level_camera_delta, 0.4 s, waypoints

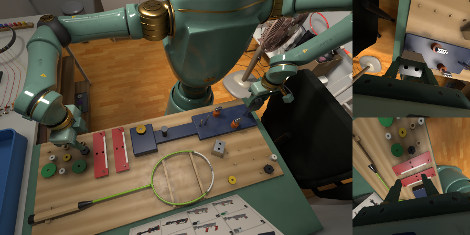R -299 540 220, 0 100 0, -10 0 100, 53. L 358 597 415, 0 100 0, -96 0 -28, 52. Base. Camera 733, 3 87 49, 100 -3 0

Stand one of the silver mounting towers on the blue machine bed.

R500500500 L501504501500500501490 B500500500
